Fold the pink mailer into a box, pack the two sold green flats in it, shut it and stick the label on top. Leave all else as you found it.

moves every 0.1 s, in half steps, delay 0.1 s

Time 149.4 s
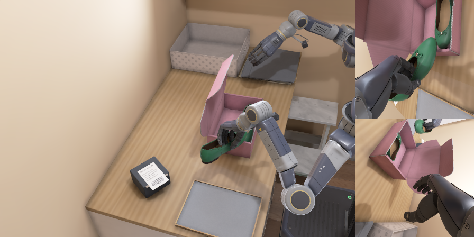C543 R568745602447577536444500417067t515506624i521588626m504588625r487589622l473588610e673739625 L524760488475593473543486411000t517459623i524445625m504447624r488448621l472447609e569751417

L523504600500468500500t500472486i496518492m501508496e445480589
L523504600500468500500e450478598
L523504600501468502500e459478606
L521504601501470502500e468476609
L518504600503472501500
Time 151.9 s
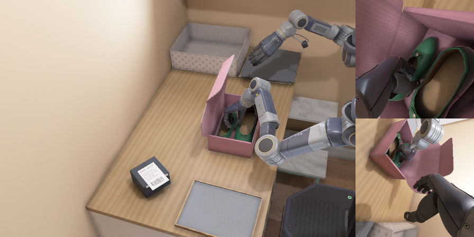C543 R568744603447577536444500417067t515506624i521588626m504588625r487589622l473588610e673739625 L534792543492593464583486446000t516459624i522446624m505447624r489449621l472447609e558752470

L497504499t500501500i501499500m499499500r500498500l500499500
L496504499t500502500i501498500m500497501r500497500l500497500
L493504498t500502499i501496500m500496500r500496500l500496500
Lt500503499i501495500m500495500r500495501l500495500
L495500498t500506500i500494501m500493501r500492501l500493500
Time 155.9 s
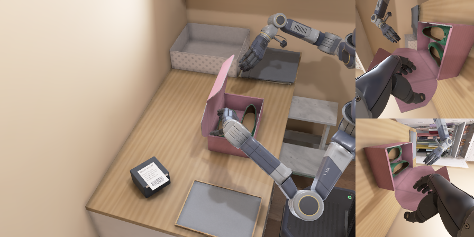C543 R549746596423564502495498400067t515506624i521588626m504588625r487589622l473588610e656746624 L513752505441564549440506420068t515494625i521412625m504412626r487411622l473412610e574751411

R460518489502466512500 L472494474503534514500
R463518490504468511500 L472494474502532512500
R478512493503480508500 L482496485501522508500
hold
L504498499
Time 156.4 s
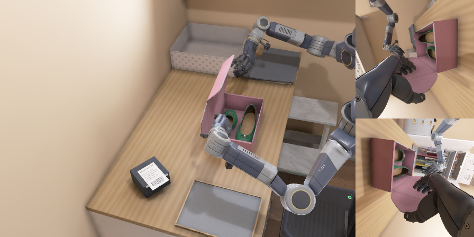C543 R540751593420558483521500402067t515506624i521588626m504588625r487589622l473588610e643747622 L506751500450557565421500439068t515494625i521412625m504412626r487411622l473412610e568748415

hold
hold
hold
R500500500
R501500502 L502500499
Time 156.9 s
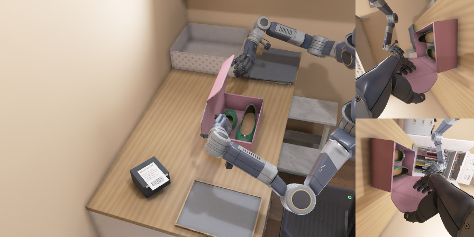C543 R540750593420557483521500402067t515506624i521588626m504588625r487589622l473588610e643747622 L506751500450557565421500438068t515494625i521412625m504412626r487411622l473412610e568748415

R503498501
hold
hold
hold
R474500499 L481498519
R451498494 L465498538e465478533
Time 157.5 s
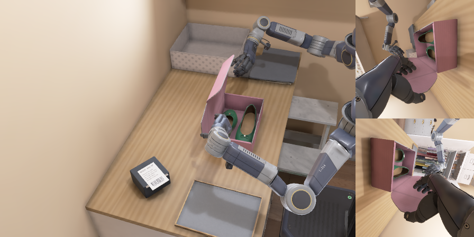C543 R540750594420557483521500402067t515506624i521588626m504588625r487589622l473588610e643747622 L506751500449557564421500438068t515494625i521412625m504412625r487411622l473412610e568748415

R456500490 L471500538e469478528
R476500487 L488500526
R488498485 L500496519
R492496484 L505496515
R498498488500508500500e503498501 L508498510500492500500
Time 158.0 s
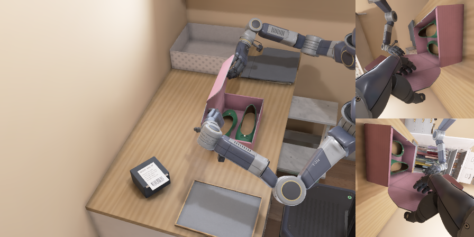C543 R531750591420558483521500402067t515506624i521588626m504588625r487589622l473588610e635745621 L501751509450557565421500438068t515494625i521412625m504412626r487411622l473412610e562744421

R505500490500516500500e518504504 L510500505500484500500
R511498490500520500500e525510504 L513500502500480500500
R511498490500522500500e524512502 L513500502500478500500
R507500491501522502500e524508502 L511500500500476500500t501498500r500501500
R507500491501522502500t499503501 L511500502500476500500
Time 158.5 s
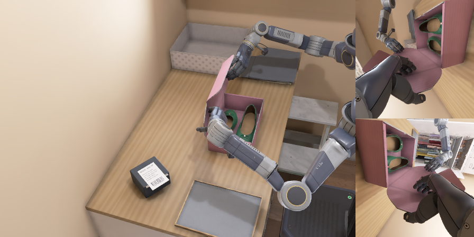C543 R532750589418557498502500400069t515503624i521588626m504588625r487589622l473588610e641747621 L503751509439558554434500425069t514496625i521412625m504412626r488410621l473412610e567747416

R509500490500524500500t499504501 L511500502500478500500t501497500i500503501m500501500r500508500l499504500
R509500488500524500500 L511500502500478500500t501493500i500506500m500502499l499504500
R509500488500522500500 L511500502500476500500t501494500i500505500l499502499
R510500486500522500500t501501500i500497500m500496500r500496500l500499500 L513500500500476500500t501493501i500503500
R514500485500518500500t501500500i500496500m500495500l500498500 L517500500500480500500t501488500i500505500m500502500
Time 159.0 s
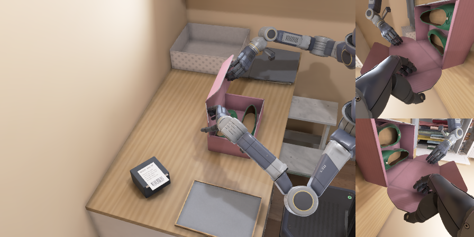C543 R534750588419557514483500402070t514503624i521588626m504588625r487589622l473588610e646748622 L505751510430558541449500414063t515494624i521417625m504414625r488415621l473418611e570748413

R515500482500514500500r500496500 L520500502500486500500t501482499i500507500m500504500e508494487
R517500481500512500500t501505501i501500500m499500500r500495500l499499499 L522500503500488500500t501483499
R517500481500512500500t501514501i500497500m500499500l499500498e510494505 L525500504500488500500t501481498i500510499m500509500r500506500l500506500
R515500482500510500500t501522500i500493500m500497499l499501498 L527498510501490502500t501484497i500511498m500510499r500509500l500510500
R514500478500506500500t501523499i500492499m500496499 L526500512498494501500t499505500i500497500m500504500r500503500l500503500
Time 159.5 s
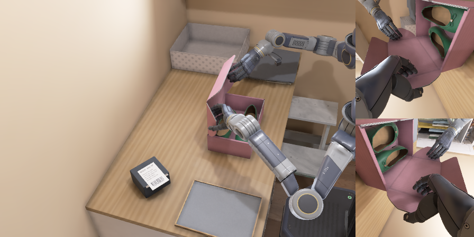C543 R538750584422557525469500405059t515508625i521582626m504583625r488582622l473582610e650747623 L511751510424557531462500407033t516474623i521430624m504423625r488423622l472421609e573748409

R510502475500506500500t501521498i500490499m500493499r500498500l499500499 L521500512498494501500t499512501m500499501
R508502476500508500500i500491499m500492500r500491500l500492500 L520500510500492500500t499509502i500501501m500502501r500504500l500505500
R508498476500508500500t501512498i500491499m500491500r500490500l500491500 L521496512500492500500t500502501i500504501m500509501r500505500l500505500
R507492476500506500500t501510498 L522492514500494500500t500499500i500504500m500505500l500505500
R506490475502506499500t501513497i500492499m500492499r500494500l500495500 L522490514500492500500i500504500m500505500r500505500l500504500
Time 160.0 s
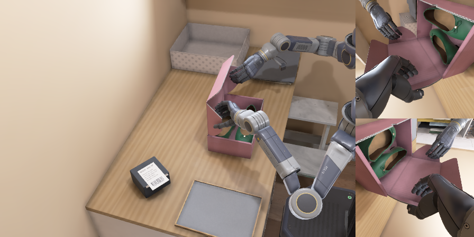C543 R540750578424557530464500407027t516527623i521568624m504571625r488572622l473574609e649748622 L516751513423558526468500405041t515485625i521429626m504430626r488428622l472426609e572748410

R506488475502508499500t500513497i500492499m500492499r500492500l500493500 L522488514500492500500t500495500i500502500m500500499r500506500l500506500
R507488476500508500500t500511497i500493499m500493499r500492500l500492500 L520490514500492500500t501488499i500505499m500501499e486492509
R507490478500508500500t500509497i500494499m500494499r500493500l500492500e484492502 L517490513501492502500t501481497i500507498m500503499
R505494485t498490503i500506502m500503502r500502500l500502500 L513492508t501479496i500508498m500504499
Rt497487504
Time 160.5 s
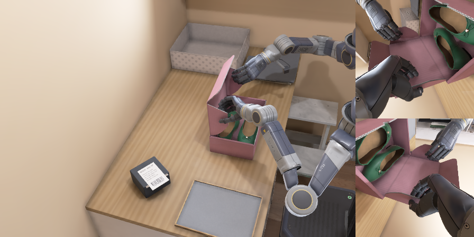C543 R541748573426557535458500409008t517537621i521559623m504562623r488563622l472565609e645747622 L520749516421557521474500403026t516475624i521436624m504432624r488434621l472432609e570747412

R501498497t497486504 Lt500486496i500507499m500506499r500505500l500505500
Rt499496501i500498501m500497500r500497500l500496500 Lt500493499i500504500m500505500r500506500l500506500
Rt500507499i500499500m500498500r500494500l500494500 Lt500494498i500504499
R503500501t501516497i500496499m500497499 Lt500494498i500503499m500502500
Rt502522494i500494497m500497498 L502500499t500491497i500505499m500504499r500504500l500503500
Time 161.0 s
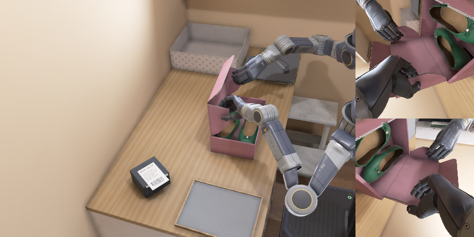C543 R541748573426557535458501409022t515527625i521564625m504564625r487562622l472564609e644746623 L520748516421557521474500403007t517463621i521444623m505439624r488440621l472438609e570747412

R502498499t502522493i500492497m500496498l500499500 Ll500503500
L502498499t500492498i500504500m500504500r500504500l500504500
Ri500496500m500498500r500499500l500498500 Lt500499500i500501500m500501500r500503500l500503500
Rt500506498m500498500r500498500 Li500501500m500501501r500503500l500503500
Rl500498500 Lt499501501i500501501r500503500l500503500
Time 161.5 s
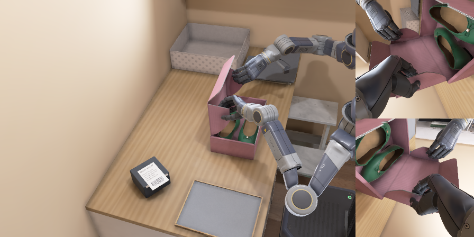C543 R541748573426557535458501409001t516543620i521558623m504560623r488561622l472562609e644746623 L520748516421557521474500403002t517461621i521446623m505443623r488444622l472442609e570747412

Rt500504499r500497500l500498500 Lt499502501i500499501
Rt500506499i499497499m500499500l500498500 Lt499501501i500500501
R502500499t501508498i499496499m500498500 Lt500494498i499503499m500502500
Rt501510497i500495499m500497500r500498500l500498500 Lt501486495i499506497m500503499
Rt501510496i500494498l500498500 Li499506497
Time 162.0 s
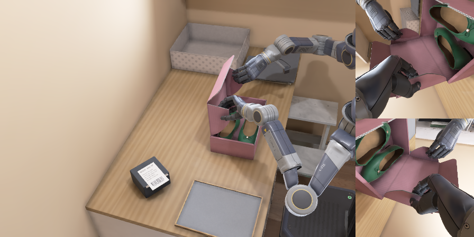C543 R541748573426557535458500409000t516543621i520557624m504558624r488558622l472560609e644746623 L520748516421557521474500403003t516463622i521447624m505444624r488447622l472445609e570747412

Rt501510496i500493498m500497500r500498500l500498500 L502500499t501487496i500506498m500503499r500502500l500502500
Rt501511496l500498500 Lt501489497i500508498
R504502501i500493498r500498499 L504500499m500502500
R516512498502500506500t501512495i500492497m500497499r500496498l500498500 L514512493499500504500t501488496i500510497m500503500r500503499l500502500
R530524494504500511500 L527524486501500510500t501487495i499510496m500504499l500502500
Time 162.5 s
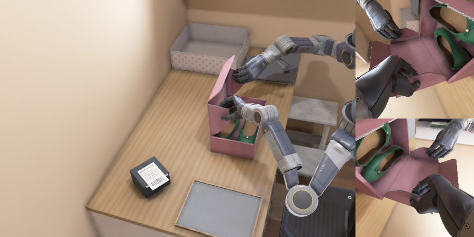C543 R542748573425557535458500409000t516543622i521556624m504557624r487556622l472557609e645746623 L520749516420557521474500403000t516461623i521447624m505447624r488448622l472447609e570747412

R535534490507500513500t502513495r500498499 L533534486503500514500t501486495i499510496
R533542491507502513500 L531542487503500514500t501485494i499510496l500502500
R529550492507502514500 L528550490503500516500
R525556493508500516500r501499500 L525558491505500520500
R521556493509500518500 L523558492505500521500
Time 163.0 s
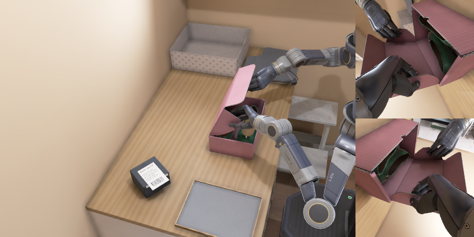C543 R550757570419544538457500410000t515543622i521556624m504556624r487555621l472556609e658760616 L529758512413544523474500403000t515461623i521448625m504448623r488449621l472449609e585760409

R518550491509500518500 L521552493505500520500
R513530493507500513500 L514532497502500512500
L504514501
hold
Rt502514494i499491497
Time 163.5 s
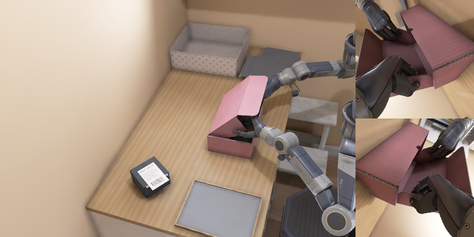C543 R553765569414532541457500410000t516543622i521556624m504556624r488555622l472556609e673770605 L532765511408532524474500403000t515461623i521447625m504448623r488450621l472450609e602770408

Rt502511496i499493498 Lt503485494i499512495
Rt500504499i500498499m500499500
Rt500499500i500501500m500501500r500501500l500501500
Rt500498500i501502500m500502500r500503500l500503500
Rt500497500i500503500m500504500r500504500l500504500 Lm500502500r500499500
Rt500497500i500505500m500505500r500505500l500505500
Rt500492501m500506501r500508500l499509500
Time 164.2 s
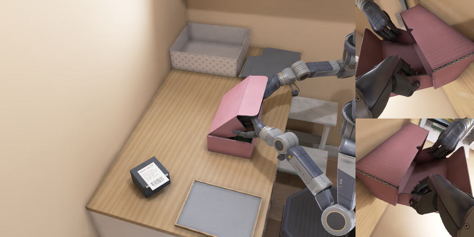C543 R553765569415532541457500410004t516539623i521558624m504558624r488557622l472558609e672769605 L532765511408532524474500403000t515461623i520448625m504448623r488450621l472450609e602770408

Rt499491501i500504501l500508500 Lr500501499
Rt499490501m500503501
Ri500502501l501502500
R506498498t500499500
R531498491496496495500
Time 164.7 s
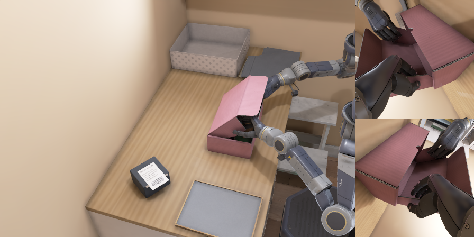C543 R553765569415532540457500410022t515527624i521564625m504564625r488565622l472567609e673769605 L532765511408532524474500403000t515461623i520448625m504448624r488450620l472450609e602770408

R559496486494490489500
R567492487494488483500
R563488493493488479500t500501500
R549488525491492475500
R537488557491496474500e536352560
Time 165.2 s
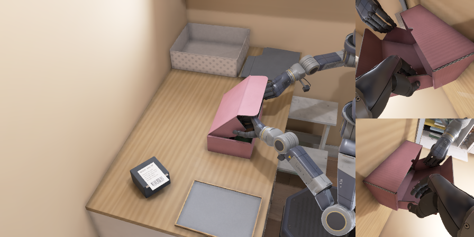C543 R568764566417546530466500406020t515529624i521564626m504564625r488565622l472568609e683748618 L532765511408532524474500403000t515461623i520448625m504448624r488450620l472450609e602770408

R520488552491500482500e528396531
R508492523e513478502 Lt504485495m500502499r500499501
Re504530488 Lr501500500
R500498506499504498500t500495500i500505500m500506500r500505500l500505500e502538487
R496490531493512492500t500486500i500514500m500514500r500513500l500513500e496512495
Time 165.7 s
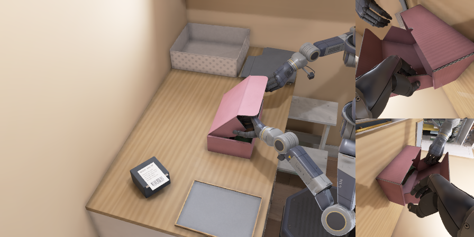C543 R572763575422556528466500406020t515529624i521564626m504564625r488565622l472567609e687738620 L532765511408532524474500403000t516461623i520448625m504448624r488449621l472450609e602770408

R491482552486522486500t500483500i500517500m500514500r500513500l500516500e491486510
R487476553483526483500m500512500r500512500e481476517
R486472543483528483500t500494500
R485470531483528483500
R485468518482528485500
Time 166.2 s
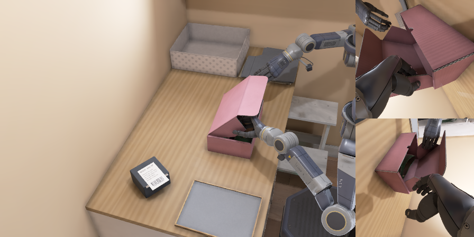C543 R569758587438571534446494416054t515512624i521582626m504581625r488582622l472584609e681735624 L532765511408532524474500403000t516461623i520448625m504448624r489449621l472450609e602770408

R484466510482528485500
R484466503482528485500
R484466497482528485500
R485468493483528487500
R485468486483528487500e445454513
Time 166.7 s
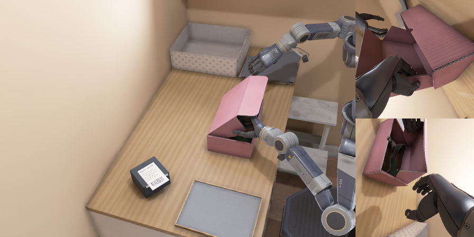C543 R565749589459584535425491434055t515512624i521582626m504582625r488582622l472584609e667725629 L532765511408532524474500403000t516461623i520448625m504448624r489449621l472450609e602770408

R483468483483530487500e442448510
R483470476483530487500e439448507
R482470472483530487500
R483472470483530487500
R482474468483530489500
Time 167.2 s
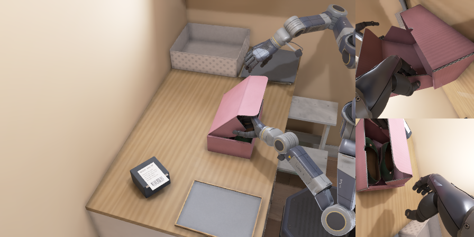C543 R562742583477593529410492456055t515512624i521582626m504582625r488582622l472584609e654714630 L532765511408532524474500403000t516461623i520448625m504448624r489449621l472450609e602770408

R483476464485530488500
R484476461485530488500
R483478457485530488500e429474478
R484480455485532488500e423488474
R483482453485532488500
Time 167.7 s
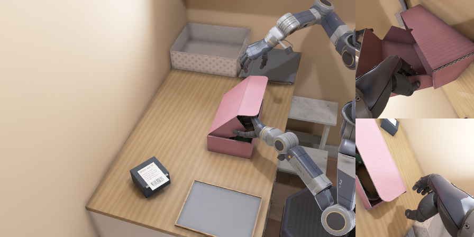C543 R557736573496598519401499484055t515512624i521582626m504582625r488582622l472584609e635704626 L532765511408532524474500403000t516461623i520448625m504448624r489449621l472450609e602770408

R484484448485532488500
R483486445487532488500
R483490440487530488500
R481494433488530489500
R479500427488532489500e434478440
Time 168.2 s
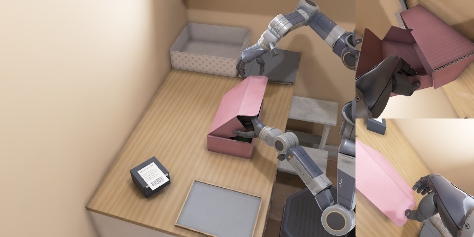C543 R553732558511599505401511514055t515512624i521582626m504582625r488582622l472584609e616698615 L532765511408532524474500403000t516461623i520448625m504448624r489449621l472450609e602770408

R475508416488528491500e434482432
R475516418491520493500e438494433
R485520450497510497500
R495522487
R499522504 Lt502485494r499500500
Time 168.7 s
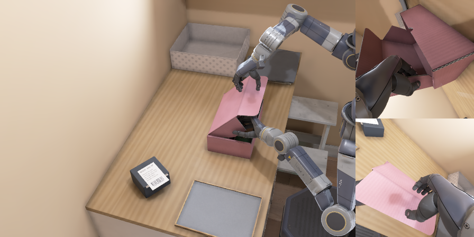C543 R547735538519598494408520533055t515512624i521582626m504582625r488582622l472584609e600695600 L532765511409532524474500403000t516461623i520448625m504448624r489449621l472450609e602770408

R499520504498500501500
R501512502
hold
hold
hold
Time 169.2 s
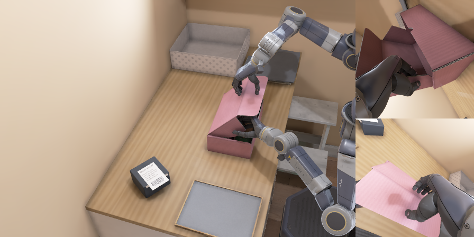C543 R546739538519598493408520533055t515512624i521582626m504582625r488582622l472584609e600697601 L532765511409532524474500403000t515461623i520448625m504448624r488449621l472450609e602770408

hold
hold
R503498503
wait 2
Lt502486495
Lt501493498i500506498m500501500
Lt500501500i500499500m500499500
Lt500502500i500498500m500498500r500498500l500498500
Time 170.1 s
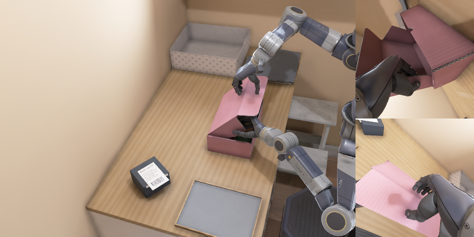C543 R547739539519598493408520533055t515512624i521582626m504582625r488582622l472584609e600697601 L532765511409532524474500403000t515462623i520448625m504448624r488449621l472450609e602770408

Lt500502500i500497500m500497500r500496500l500496500
Lt500503500i500496500m500496500r500495500l500495500
Lt500507500i500490500m500490500r500489500l500489500
Lt501508500m500491501r500491501l500487500
Lt501507500i501493500m500493501r500492501l500490500
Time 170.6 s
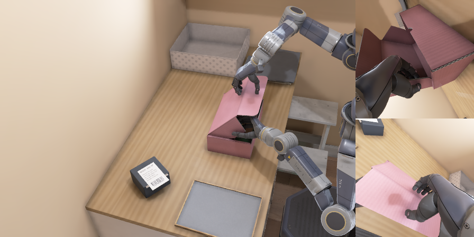C543 R546739539519598493408520533055t515512624i521582626m504582625r488582622l472584609e600697601 L532766511409533524474499403014t515470624i520440625m504441624r488441621l472441609e602770408

Lt501505500m500497501l500494500
Lt500501500r500498500
L520498491499502496500t500497500
L548496479499506492500
L558492467497508486500
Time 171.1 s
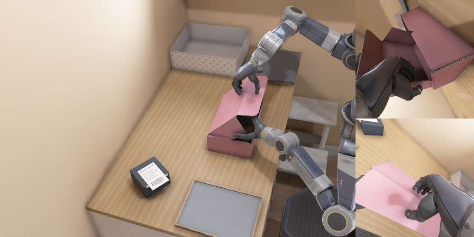C543 R546739539519598493408520533055t515512624i521582626m504582625r488582622l472584609e600697601 L534766510410535525473500404023t515473624i521436625m504436625r488435621l472433609e603769407

L555488457493510481500
L532488446492510477500
L500488434491506475500e486356429
L472486432493498473500t499496500i500503500m500505500r500504500l500505500
L448482444496490472500
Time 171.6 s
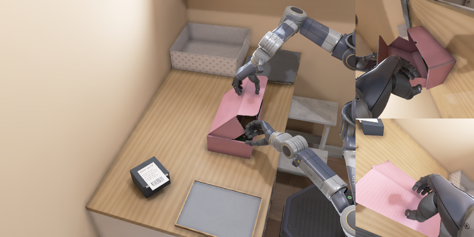C543 R546739539519598493408520533055t515512624i521582626m504582625r488582622l472584609e600697601 L542764496420553528466500406021t516471624i521436625m504436625r488435621l472433609e604743388

L433482460499486468500i500503500m500505500r500505500l500505500
L425484473501484466500t500497500i500504500m500505500r500505500l500505500
L421484486501486466500t500497500m500505500r500505500l500505500e433472521
L418484497501488466500i500504500m500505500r500505500l500506500e425474528
L419482511503490465500t500497501i500504501m500505500r500505500l500506500e415478543
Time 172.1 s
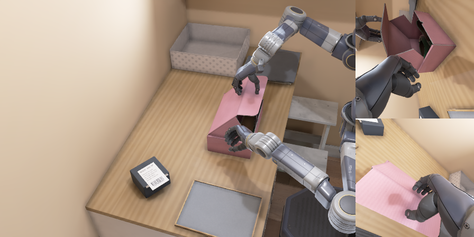C543 R546739538519598493408520533055t515512624i521582626m504582625r488582622l472584609e600697601 L520760487440578518480508402007t515466624i521441625m504445625r488444621l472442609e588724389

L423484527503494465500t500497500i500504500m500505500r500505500e409482555
L426488543503496465500t500496500i500505500r500504500e406486569
L430492561504498465500t500495500i500506500e408494581
L440494576506498464500e410498595
L455500590506500468500t500495500e423500599
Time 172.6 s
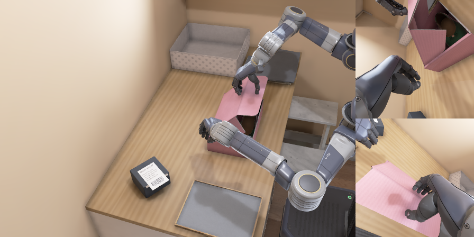C543 R546739538519598493408520533055t515512624i521582626m504582625r488582622l472584609e600697601 L503758498466592520487516402000t515461624i521447626m504450625r488449622l472447609e569721404

L469506598505502473500t500496499i500504499e433504604
L483514601506502475500t501492497i499505498m500502499e447510601
Rt500500501 L496520603507502478500t501495498i499504498m500501499e458514597
L506524602507504483500t500497499i499502499e471516591
L515530597507504485500t501496499i500503499e477520586
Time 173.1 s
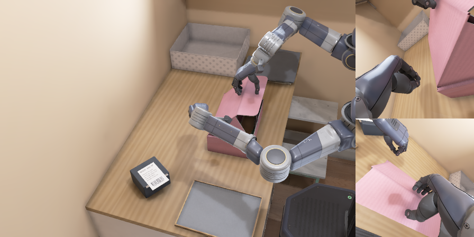C543 R546739539519598493408520533055t515512625i521582626m504582625r488582622l472584609e600697601 L498762525492596526490525404000t515459624i521449626m504450625r488449622l472447609e552723431

L524538593506502487500
L531546587505500490500t501496499
Rt500500499 L535558577504500492500
L536560560503502497500
L527540529
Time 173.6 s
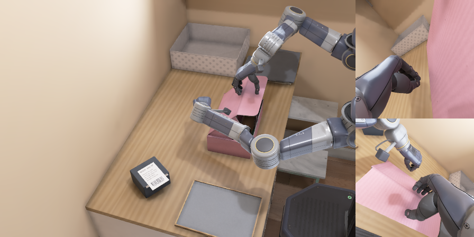C543 R546739539519598493408520533055t515512625i521582626m504582625r488582622l472584609e600697601 L505775549503595530491530405000t515458624i521449626m504450625r488449622l472447609e549730450

L518518504
L515510495e502502489
R504500499501500504500 L513510493
R509506497506500517500 L507506495
R515510495511500530500
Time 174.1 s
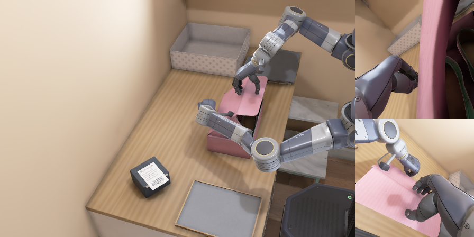C543 R547739539516599494407517533055t515512624i521582626m504582625r488582622l472584609e601697601 L509781550503595530491531405000t515458624i521449626m504450625r488449622l472447609e550734450

R520512495513500536500e511486507 L504498501
R520514495513500536500t499500500
R519514493514500535500
R519514493514500535500
R517516494513500536500
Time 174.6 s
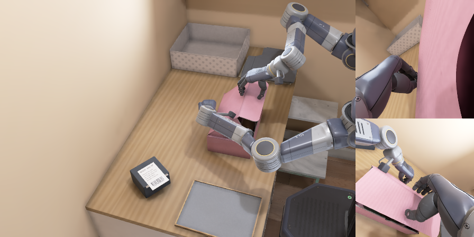C543 R550743537483598506407482533055t515512624i521582626m504582625r488582622l472584609e602694602 L510781550503595530490531405000t515458624i521449626m504450625r488449622l472447609e550734450

R518516496513500536500
R518516496514500535500e479494471
R514522497513500531500e476502468 L502498499
R506534498509500525500e476516473
R496546501505500513500e480522479
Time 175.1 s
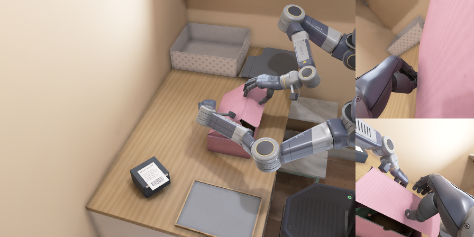C543 R553747537454587517418451529055t515512624i521582626m504582625r488582622l472584609e598693596 L510781550503595531490531405000t515458624i521449626m504450625r488449622l472447609e550734450

R484544508499500498500
R472536512495502485500
R467534516493502475500
R471536514494500477500t501502501
R489538506500500500500e495516498
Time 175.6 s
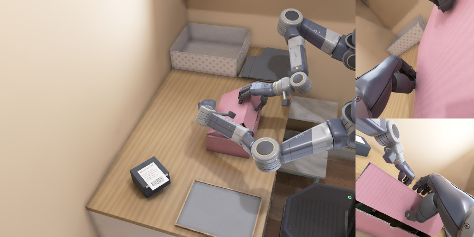C543 R547758538462592514414460531058t514509624i521582626m504582625r488582622l472584609e597698597 L510781550503595530490531405000t514458624i521449626m504450625r488449622l472447609e550734450

R506538500507502519500t501504501
R515530495509500525500t500506500
R514524497508500523500t501506500
R514522497507500521500t501506500
R512518498506502517500t501503500i500499500m500499500r500496500l500496500
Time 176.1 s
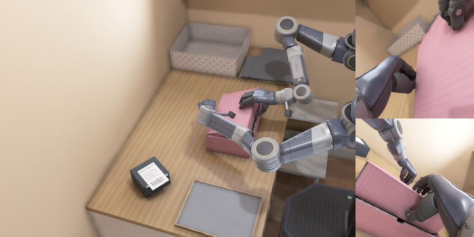C543 R549766538448583518421445528057t515511625i521583626m504582625r488582622l472584609e592706591 L510781550503595530490531405000t514458624i521449626m504450625r488449622l472447609e550734450

R508510497504502511500t500506500i500495500m500497500r500494500l500495500
R502504499
Rm500496500r500499500l500497500
Rt501507499r500499500
Rt501506500m500498500
R503500501499500496500t500503500i500499500m500499500
